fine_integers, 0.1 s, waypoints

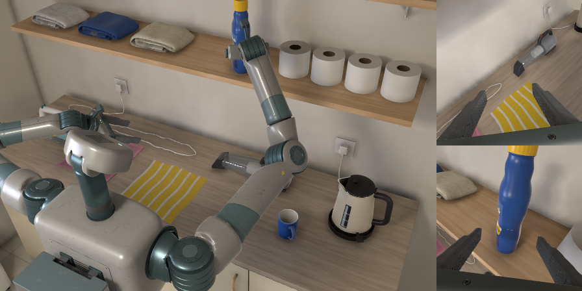R 842 -5 663, 74 46 -49, 53 -85 0, 109. L 576 345 383, 76 -31 -58, -50 -84 -21, 89. Camera -456 -631 1402, 68 39 -63, 47 -88 -4
84220,-543,66260,-23944,-6895,-14030,10859,57586,34511,38279,25994,-8708,14143,8920

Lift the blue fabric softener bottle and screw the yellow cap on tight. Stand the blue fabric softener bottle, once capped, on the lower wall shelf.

79493,-3518,66849,-23922,-7014,-13827,10859,57600,34541,38265,25993,-8884,14112,8848
